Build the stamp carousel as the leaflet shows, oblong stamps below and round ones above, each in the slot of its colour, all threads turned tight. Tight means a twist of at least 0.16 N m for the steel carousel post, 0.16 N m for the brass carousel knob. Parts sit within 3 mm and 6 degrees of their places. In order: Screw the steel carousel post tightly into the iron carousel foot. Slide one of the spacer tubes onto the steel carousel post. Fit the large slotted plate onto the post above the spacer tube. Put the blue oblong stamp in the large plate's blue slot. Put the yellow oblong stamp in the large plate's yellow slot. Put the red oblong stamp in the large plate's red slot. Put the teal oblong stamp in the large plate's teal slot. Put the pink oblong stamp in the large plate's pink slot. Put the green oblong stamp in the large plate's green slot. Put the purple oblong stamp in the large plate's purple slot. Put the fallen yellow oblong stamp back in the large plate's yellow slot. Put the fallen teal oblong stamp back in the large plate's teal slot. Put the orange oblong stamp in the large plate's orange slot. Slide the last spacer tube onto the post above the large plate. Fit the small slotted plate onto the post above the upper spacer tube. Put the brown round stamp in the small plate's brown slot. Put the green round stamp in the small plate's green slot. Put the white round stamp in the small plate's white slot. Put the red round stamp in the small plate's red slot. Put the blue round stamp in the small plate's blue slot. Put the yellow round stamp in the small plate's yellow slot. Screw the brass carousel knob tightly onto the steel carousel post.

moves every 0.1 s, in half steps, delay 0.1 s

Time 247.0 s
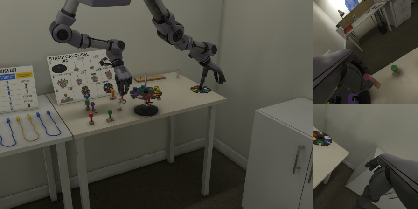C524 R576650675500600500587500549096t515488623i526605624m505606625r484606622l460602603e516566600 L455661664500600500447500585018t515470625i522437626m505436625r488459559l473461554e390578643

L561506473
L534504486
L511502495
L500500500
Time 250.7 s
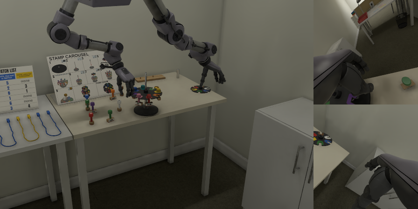C524 R576650675500600500587500549096t515488623i526605624m505606625r484606622l460602603e516566600 L458662659501600499422501563034t515478625i523429626m505429625r489460566l473462559e387575636

L434522471500466500500
L435522473501468502500
L447518477501474502500
L460514483503480501500
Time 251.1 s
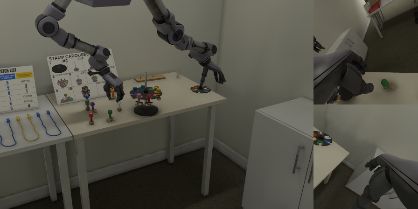C524 R576650675500600500587500549096t515488623i526605624m505606625r484606622l460602603e516566600 L446666653500600499410500544034t515478625i523429626m505429625r489460566l473462559e376566630

L480508491
L492502495500496500500
hold
L500500500
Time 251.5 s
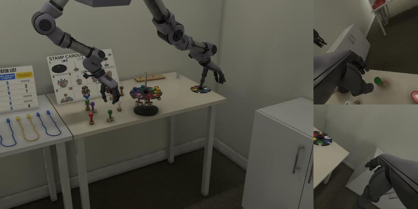C524 R576650675500600500587500549096t515488623i526605624m505606625r484606622l460602603e516566600 L440668651500600500406500535034t515478625i523429626m505429625r489460566l473462559e373563627

L502504499
L501522494500498500500
L499540491500496500500
L498548489500496500500
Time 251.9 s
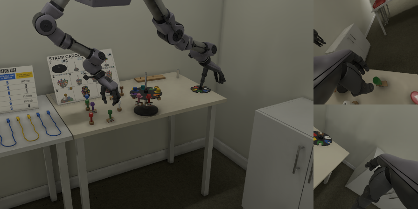C524 R576650675500600500587500549096t515488623i526605624m505606625r484606622l460602603e516566600 L440671650500600500406500534034t515478625i523429626m505429625r489460566l473462559e374564627

L498548489500496500500
L498540494
L501530497
L500516500
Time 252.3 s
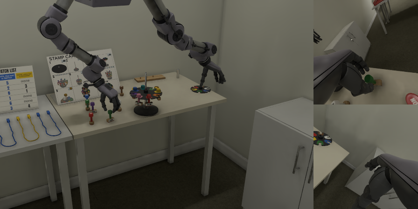C524 R576650675500600500587500549096t515488623i526605624m505606625r484606622l460602603e516566600 L440681649500600500405500532034t515478625i523429626m505429625r489460566l473462559e379568628

L500506500
hold
Lt500497500i500503500m500502500
Lt500494500i499506500m500505500
Lt500494500m500505500
